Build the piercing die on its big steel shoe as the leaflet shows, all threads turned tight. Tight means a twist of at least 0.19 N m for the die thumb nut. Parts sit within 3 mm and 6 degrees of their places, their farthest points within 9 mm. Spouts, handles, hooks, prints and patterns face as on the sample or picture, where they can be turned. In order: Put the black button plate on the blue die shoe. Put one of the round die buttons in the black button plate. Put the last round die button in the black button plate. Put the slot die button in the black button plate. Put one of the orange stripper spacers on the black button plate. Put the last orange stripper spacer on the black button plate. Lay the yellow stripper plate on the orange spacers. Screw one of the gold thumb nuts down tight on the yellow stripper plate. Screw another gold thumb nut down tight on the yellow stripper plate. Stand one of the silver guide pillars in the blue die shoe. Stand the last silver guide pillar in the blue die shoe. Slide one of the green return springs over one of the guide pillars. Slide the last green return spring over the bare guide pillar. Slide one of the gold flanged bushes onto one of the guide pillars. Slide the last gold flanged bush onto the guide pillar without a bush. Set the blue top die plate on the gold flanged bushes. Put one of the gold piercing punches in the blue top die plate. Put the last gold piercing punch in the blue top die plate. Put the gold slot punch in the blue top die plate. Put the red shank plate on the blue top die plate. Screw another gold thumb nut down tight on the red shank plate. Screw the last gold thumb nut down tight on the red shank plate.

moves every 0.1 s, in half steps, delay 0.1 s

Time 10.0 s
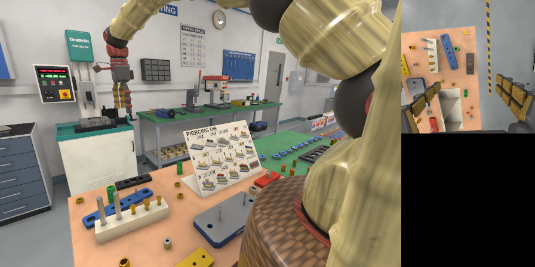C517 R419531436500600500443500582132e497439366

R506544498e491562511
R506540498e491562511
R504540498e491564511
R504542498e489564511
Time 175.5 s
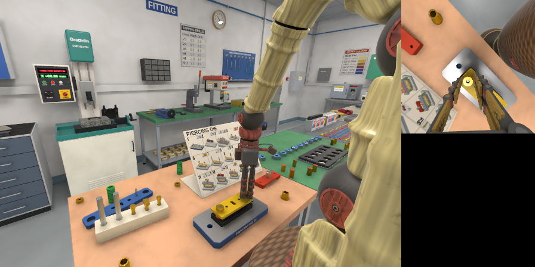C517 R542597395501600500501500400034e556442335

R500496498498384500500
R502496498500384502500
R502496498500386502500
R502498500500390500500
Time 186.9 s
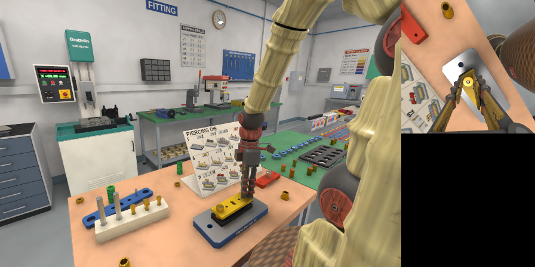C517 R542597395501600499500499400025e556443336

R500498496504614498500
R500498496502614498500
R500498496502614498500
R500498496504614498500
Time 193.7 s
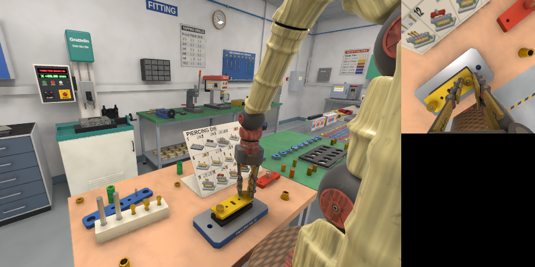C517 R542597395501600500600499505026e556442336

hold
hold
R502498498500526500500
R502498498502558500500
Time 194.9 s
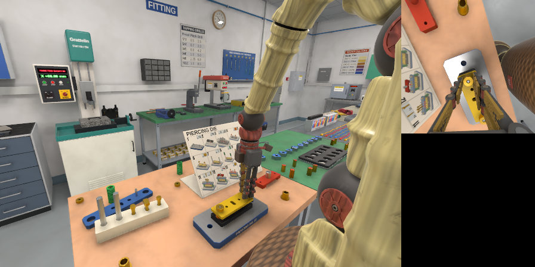C517 R542597395501600500523500403025e556443336

R502498496502614500500
R502498496502614500500
R502498496502614498500
R502498496502616498500
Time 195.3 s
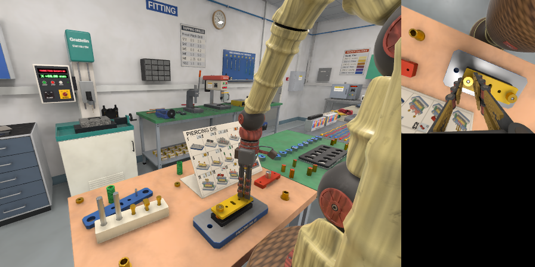C517 R542597395500600499445500417025e556443336

R500498496502618500500
R500498496502618502500
R500498496500618502500
R500498498500618502500
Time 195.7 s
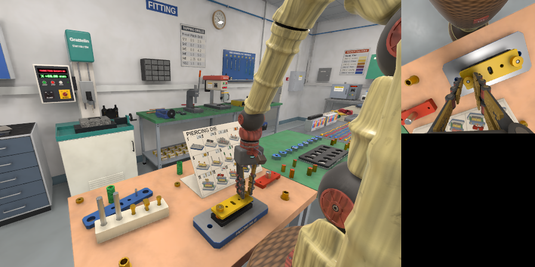C517 R542597395501600500402501483026e556443335

R500498496500620500500
R500498498500620500500
R500498496500620500500
R500498498502618500500
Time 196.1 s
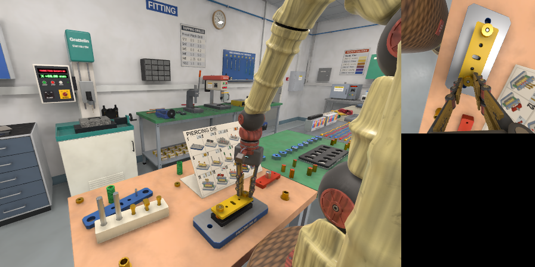C517 R542597395501600500420501561026e556443336

R500498498502618500500
R500500498502618500500
R500500498502620502500
R500500498500616500500
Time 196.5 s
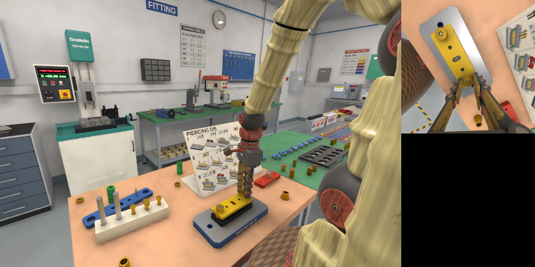C517 R542597395501600500490500600026e556443335

R500498498500600500500
R500498498500580500500
R500498498502548502500
hold
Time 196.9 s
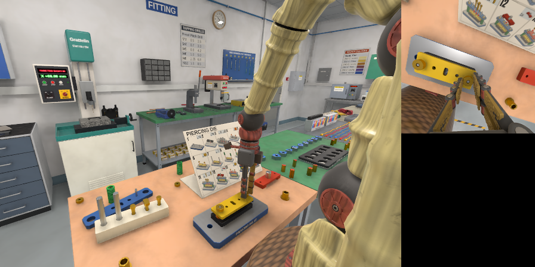C517 R542597395501600500556500583026e556443335

R500498498500506500500
hold
R500498498500504500500
R500498498500506500500
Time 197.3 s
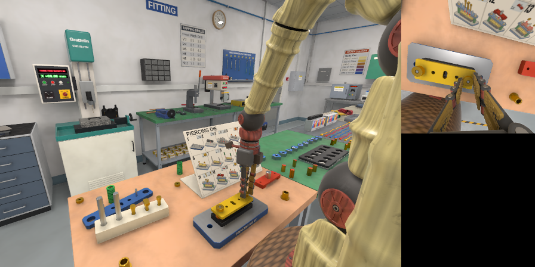C517 R542597395501600500562499578025e556443335

R500498498500522500500
R502498498500542502500
R502498498502552502500
R502498498502550500500
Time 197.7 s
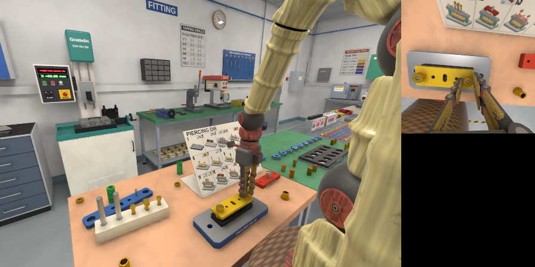C517 R542597395500600500575500566026e556443336

R500498498500532500500
hold
hold
R500498498500502500511
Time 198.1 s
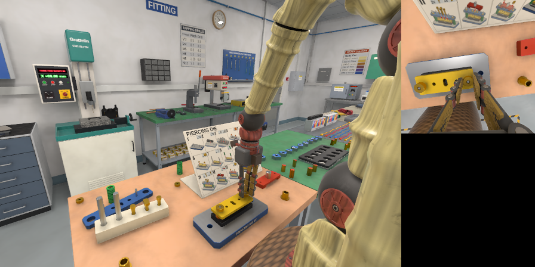C517 R542597395501600500585500552025e556443335

hold
hold
hold
hold
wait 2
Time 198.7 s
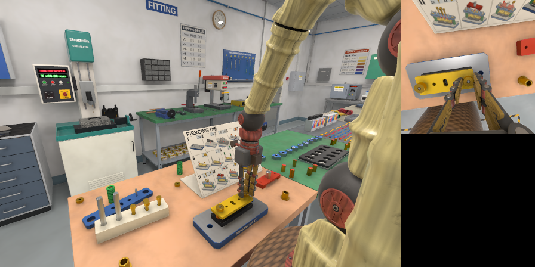C517 R542597395501600500586500552032e556443336

hold
R502494498
R502476498
R496454498
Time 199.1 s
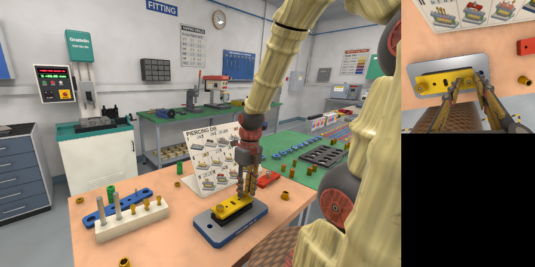C517 R542597394501600500586500551037e556443335

R480430495500494500500
R457418490500488500496
R431426486500482500500
R411444483500476500500
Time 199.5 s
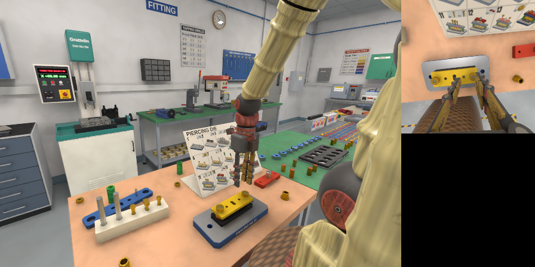C517 R536583393501600500583499556037e557439325

R399462482500472500500
R395476478498472502500
R393484478498474504500
R393486478498474504500
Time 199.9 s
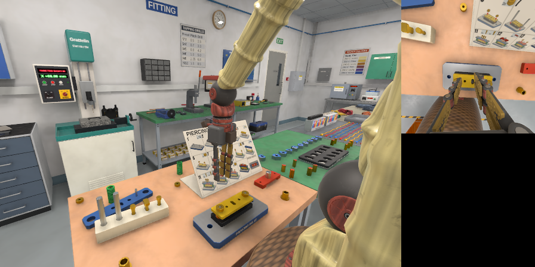C517 R514576389502600501571498571033e554437321

R393488478498472502500
R393490478498472502500
R391490478498474504500
R391488478498474504500
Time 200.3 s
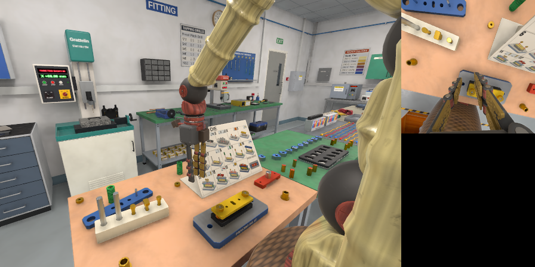C517 R492574384502600501556498583033e547438323

R393488478498472502500
R393488478498472502500
R393490478498472504500
R393490478500474504500
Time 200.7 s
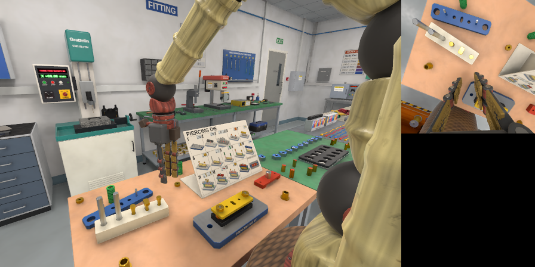C517 R469572379502600500538499592033e536440326

R393490478500474502500
R393490478500474502500
R395494478498478502500
R399498480498484502500
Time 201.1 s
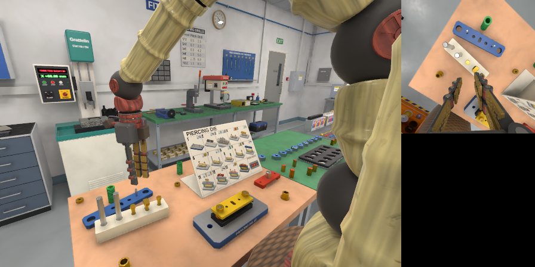C517 R446570375501600501521499598033e524444328

R423508484498490502500
R447514489
R478514493
R496510496
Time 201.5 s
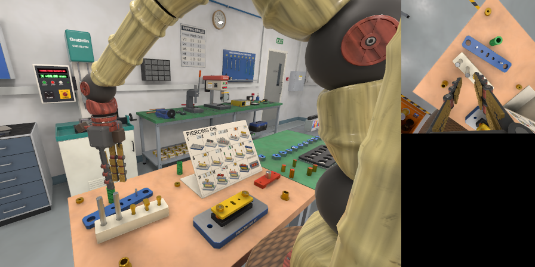C517 R431573372501600500515500599033e513449330

R504506498
R502502500
R500500500
R502500500
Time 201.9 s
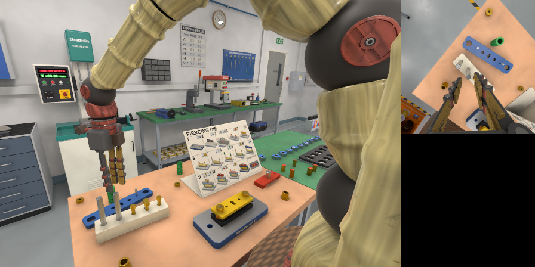C517 R431574371501600500515500599033e511450331

hold
hold
hold
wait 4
R506516498502500502500
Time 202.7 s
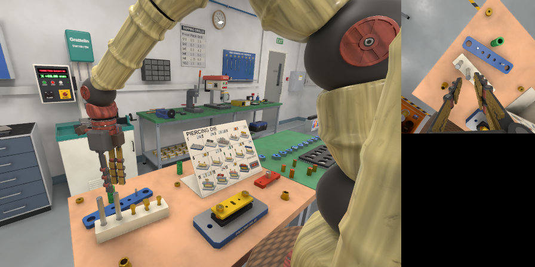C517 R431575371500600500515500599033e511450331

R506538498
R506552498
R504548500
R504534500
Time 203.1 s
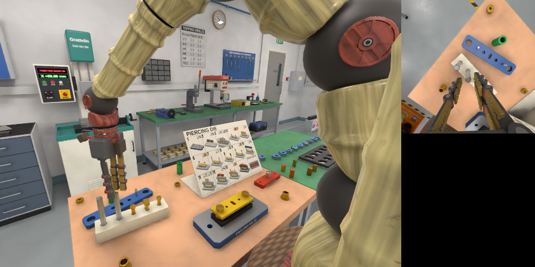C517 R431582371500600500515500599033e509452332

R504516498
R504504498
hold
hold
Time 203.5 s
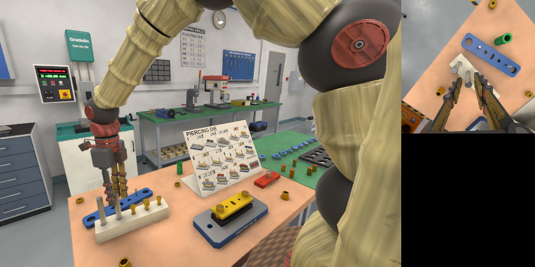C517 R431587371500600500515500599033e507454333

R502498500500500500467
hold
hold
hold
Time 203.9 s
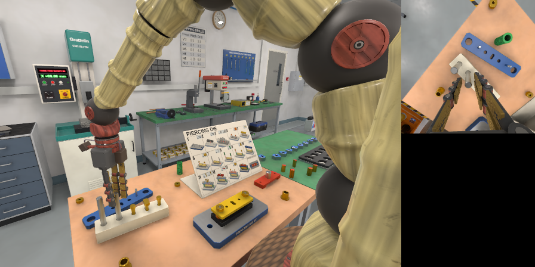C517 R431587371500600500515500599033e507455333

hold
hold
hold
hold
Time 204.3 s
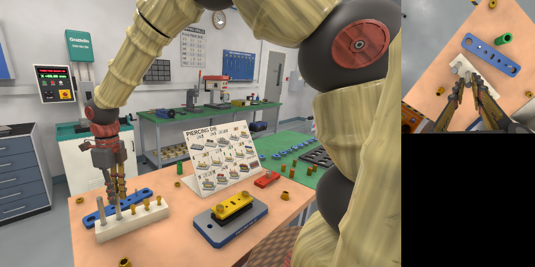C517 R431587371500600500515500599015e507455333

hold
hold
hold
hold
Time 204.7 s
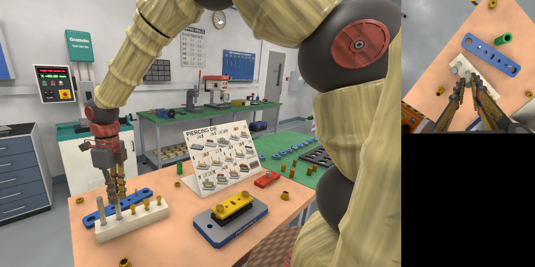C517 R431587371500600500515500599015e507455333

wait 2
R504478500
R504460500
R502444500
R508440496
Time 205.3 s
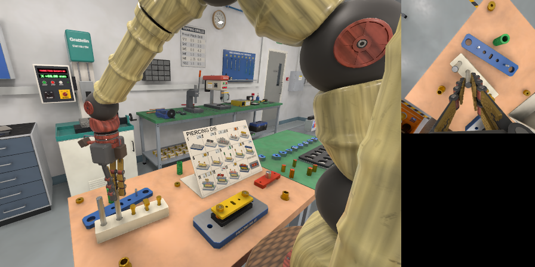C517 R431583372500600500515500599014e509453332

R529444486500496500500
R559456477500490500500
R584474469500480500500
R598486462500470500500
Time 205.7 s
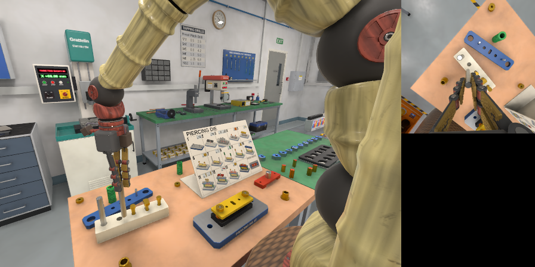C517 R439573368499600501510499599014e517447328

R604496464498464498500
R604500468498462498500
R605500478500462498500
R607500484500464498500
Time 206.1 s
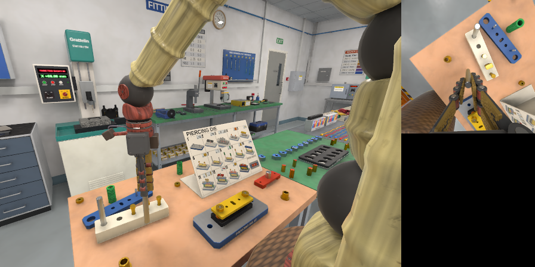C517 R460573362499600500484500599014e532440321

R610500496500464498500
R611500506500464498500
R609500516500462496500
R605500522500464496500
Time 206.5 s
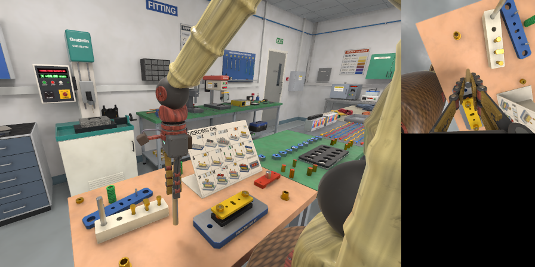C517 R483574362499600500459499591014e547437315

R602504524500468498500
R596510524502474498500
R573516520502486498500
R547520511
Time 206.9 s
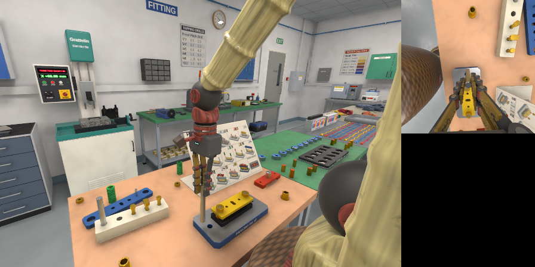C517 R503576367499600500440499580014e556436311

R520520507
R508514502
hold
R502496500
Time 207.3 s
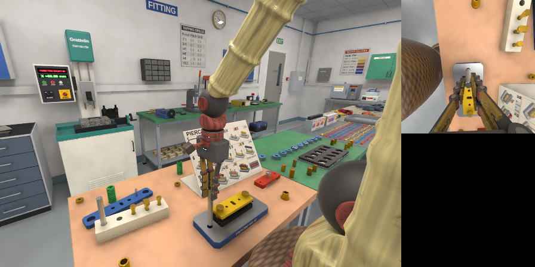C517 R507581368500600500440500580014e555437313

hold
hold
hold
hold
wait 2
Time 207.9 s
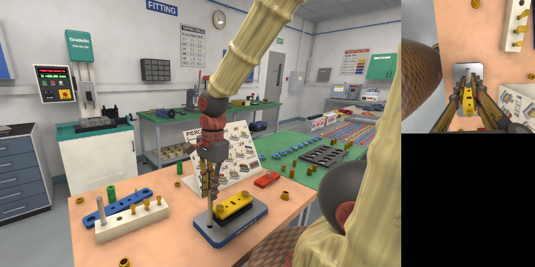C517 R507581368500600500440500580014e555437313

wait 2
R504502500
R504508498
R504510498
R504510498500498500500
R504512500
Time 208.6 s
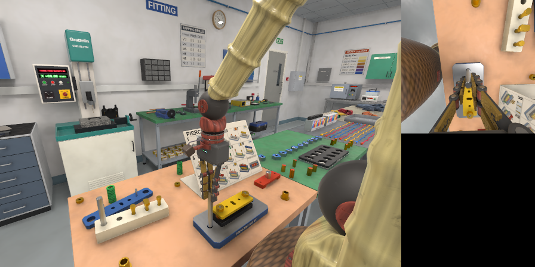C517 R507583368500600500440500580014e555437314

R504516498
R504520498
R504522498
R504520498
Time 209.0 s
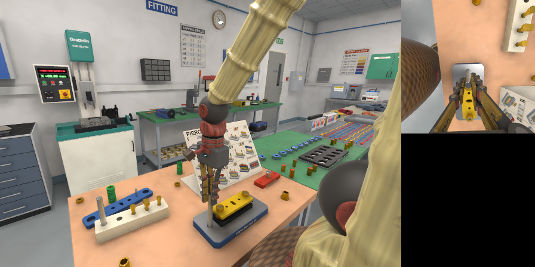C517 R507586368500600501439500579014e553438316

R504516498
R504510498
hold
hold
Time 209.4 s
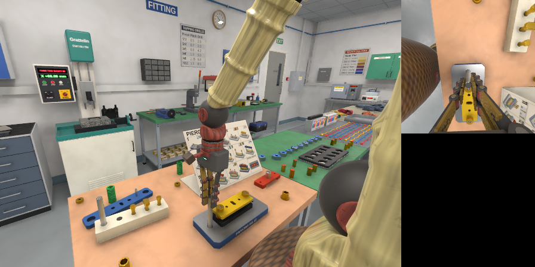C517 R507588368500600500439500579014e551439318

R504502498
R504496498
R504494498
hold
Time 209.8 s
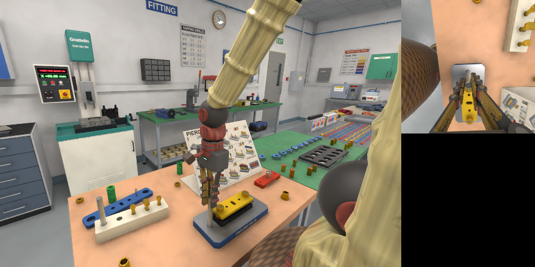C517 R507588368500600500439500579014e552439317

hold
R504496498500500500512
hold
hold
hold
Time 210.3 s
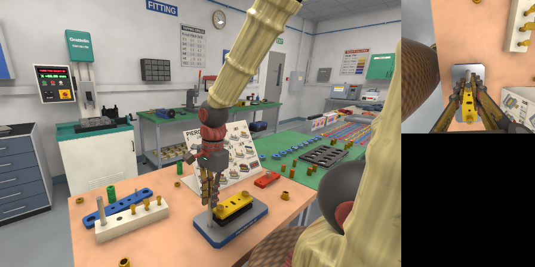C517 R507588368500600501439499579014e552438317

R502496500
hold
hold
hold
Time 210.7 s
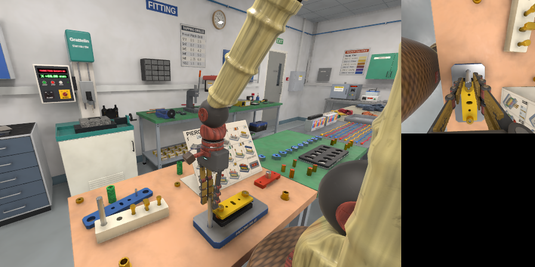C517 R507588368500600500439500579027e552438317

R504486498
R504464498
R498438500
R486414501
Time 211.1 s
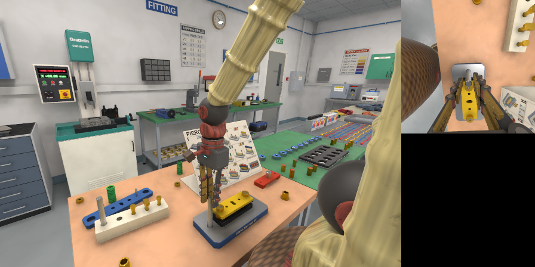C517 R507585368500600500439500579027e554438315

R464410498500500500506
R434424498
R412450499498502500500
R396472500
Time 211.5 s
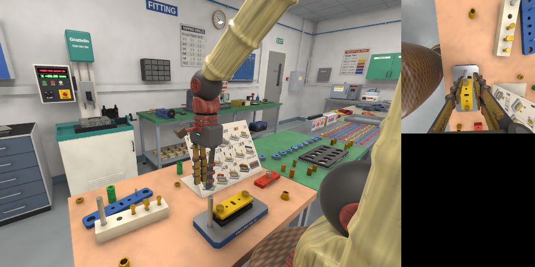C517 R500568368500600501439499579027e558435309

R392490498
R392500496
R392504496
R392504496
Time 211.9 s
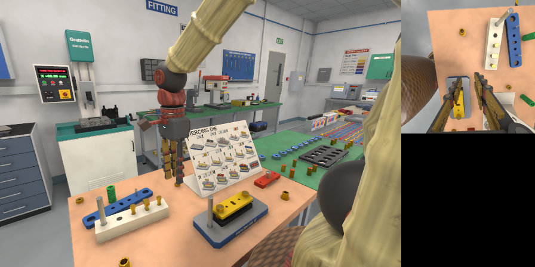C517 R477565367501600500440500580033e547436316

R392504496
R392506496
R390508498
R390508498500502502500
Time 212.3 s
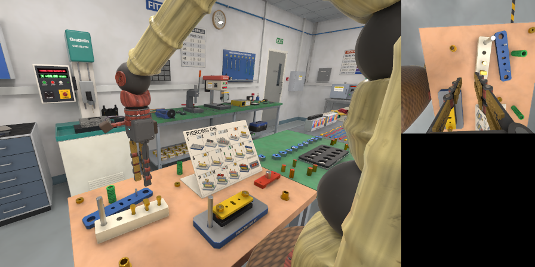C517 R454566366501600500440500580033e531440322

R392510498
R396514496
R412518497
R436522498
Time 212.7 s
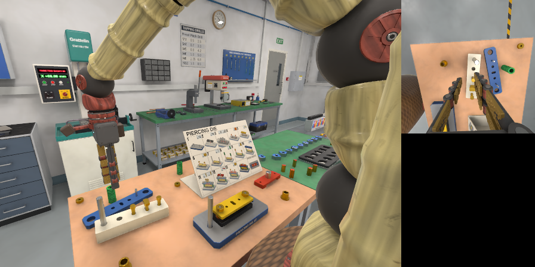C517 R431569365501600500441501580033e514447327

R464522498
R488516499
R500510498
R504506500
